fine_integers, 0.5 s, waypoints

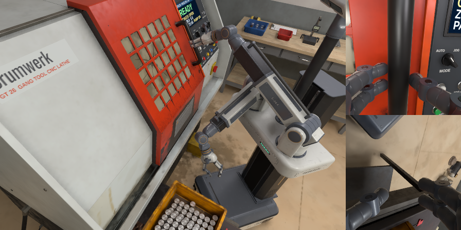R 356 65 752, -27 54 -80, -72 44 54, 36, tips 0 -27 145, 12 26 146, -12 26 147. L 345 -499 1313, 38 -76 -52, -84 -52 14, 24, tips 0 15 144, 12 -27 147, -12 -26 148. Camera 884 619 1862, -27 -68 -68, -95 31 8
35594,6487,75188,13380,-26629,-9920,3646,0,-2730,14528,1151,2625,14646,-1151,2627,14658,34511,-49891,131330,20720,-10576,10465,2431,0,1485,14391,1152,-2668,14726,-1151,-2644,14783

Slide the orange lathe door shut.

35655,6476,75192,13383,-26619,-9915,3695,0,-2737,14524,1152,2677,14639,-1151,2680,14651,33779,-47436,132844,20682,-10577,10422,5220,0,3593,14489,1151,-3307,14694,-1152,-3424,14675
